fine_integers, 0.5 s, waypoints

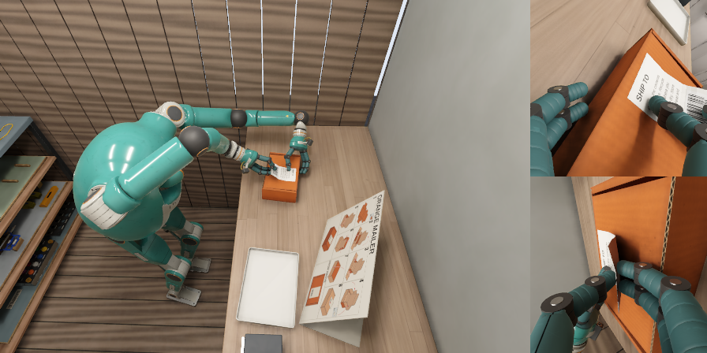R 498 204 97, 86 6 -51, -51 -2 -86, 0, tips 0 -10 146, 12 6 147, -12 7 147. L 599 253 63, 3 -81 -59, -76 -40 51, 63, tips 0 41 146, 12 -39 147, -12 -40 146. Base. Camera 628 -643 1030, -12 65 -75, 98 18 -1
49802,20392,9745,-16253,15300,-8616,0,0,-1003,14624,1151,558,14669,-1152,674,14745,59883,25278,6283,20456,-9253,5063,6313,0,4056,14558,1151,-3944,14685,-1152,-3991,14632,0,0,0

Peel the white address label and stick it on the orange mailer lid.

50196,20463,10345,-16239,15289,-8622,2453,0,-1906,14528,1151,2346,14550,-1152,2236,14550,59826,25231,6054,20536,-9226,5082,6066,0,3825,14556,1151,-3982,14688,-1151,-4059,14673,-7,-4,0
